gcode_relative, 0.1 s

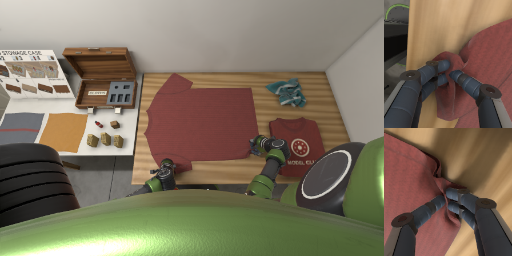R 350 -358 18, 0 0 -100, -87 -50 0, 1, tips 0 -13 145, 12 5 147, -12 6 147. L 228 120 18, 0 0 -100, 99 17 0, 0, tips 0 9 146, 12 -5 147, -12 -5 146. Base. Head 0 68. Camera 87 0 997, 38 0 -93, 0 -100 0

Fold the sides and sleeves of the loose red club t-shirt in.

T1 G91 G1 X0.0 Y-0.2 Z0.6 A0.0 B0.0 C0.0 S0.0
T2 G91 G1 X0.9 Y-0.1 Z2.2
